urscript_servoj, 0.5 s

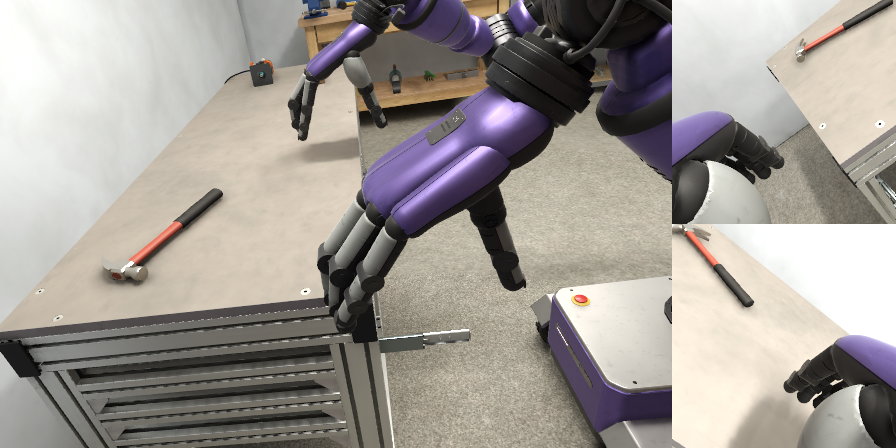R joints 51 21 -36 96 22 -92 36, 888 -224 848, 0 0 -100, 100 0 0, 168, tips 26 -18 216, 37 182 218, 7 183 219, -22 184 213, -49 181 180. L joints 31 25 -4 113 24 -99 14, 777 441 854, 0 0 -100, -100 0 0, 168, tips 26 18 216, 37 -182 218, 7 -183 219, -22 -184 213, -49 -181 180. Torso joints 405. Camera 832 874 1208, 9 -86 -50, -99 -1 -15
servoj([0.8930, 0.3599, -0.6311, 1.6798, 0.3860, -1.5982, 0.6279]) # right
rq_move(0) # right
set_thumb([0.026, -0.018, 0.216]) # right
set_index([0.037, 0.182, 0.218]) # right
set_middle([0.007, 0.183, 0.219]) # right
set_ring([-0.022, 0.184, 0.213]) # right
set_little([-0.049, 0.181, 0.180]) # right
servoj([0.5453, 0.4317, -0.0775, 1.9809, 0.4122, -1.7314, 0.2357]) # left
rq_move(0) # left
set_thumb([0.026, 0.018, 0.216]) # left
set_index([0.037, -0.182, 0.218]) # left
set_middle([0.007, -0.183, 0.219]) # left
set_ring([-0.022, -0.184, 0.213]) # left
set_little([-0.049, -0.181, 0.180]) # left
set_torso([0.405])

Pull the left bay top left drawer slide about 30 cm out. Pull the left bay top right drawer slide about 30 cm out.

servoj([0.8746, 0.3887, -0.6524, 1.7490, 0.3995, -1.5756, 0.5674]) # right
rq_move(37) # right
set_thumb([0.026, 0.000, 0.218]) # right
set_index([0.037, 0.165, 0.219]) # right
set_middle([0.007, 0.168, 0.219]) # right
set_ring([-0.022, 0.169, 0.213]) # right
set_little([-0.049, 0.173, 0.184]) # right
servoj([0.5022, 0.4540, -0.0878, 2.0198, 0.4422, -1.6744, 0.1660]) # left
rq_move(37) # left
set_thumb([0.026, 0.000, 0.218]) # left
set_index([0.037, -0.165, 0.219]) # left
set_middle([0.007, -0.168, 0.219]) # left
set_ring([-0.022, -0.169, 0.213]) # left
set_little([-0.049, -0.172, 0.184]) # left
